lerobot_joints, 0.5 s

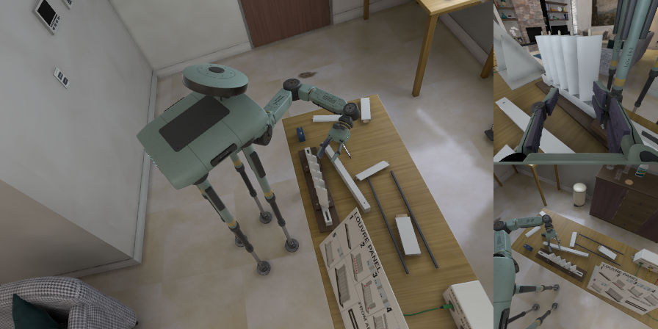R joints -27 82 90 114 24 81 88, 391 -283 932, -93 -24 -27, -23 97 -7, 58. Torso joints 615. Base. Camera -185 -949 2170, 18 59 -79, 77 -58 -26
{"j1.pos": -27.5, "j2.pos": 81.9, "j3.pos": 90.0, "j4.pos": 113.5, "j5.pos": 23.8, "j6.pos": 80.8, "j7.pos": 88.1, "grip.pos": 48, "t1.pos": 615.0, "forward.pos": 0.0, "left.pos": 0.0, "turn_left.pos": 0.0}

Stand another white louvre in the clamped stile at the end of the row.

{"j1.pos": -13.5, "j2.pos": 96.0, "j3.pos": 87.2, "j4.pos": 104.2, "j5.pos": 40.5, "j6.pos": 82.2, "j7.pos": 91.8, "grip.pos": 53, "t1.pos": 614.3, "forward.pos": 0.0, "left.pos": 0.0, "turn_left.pos": 0.0}
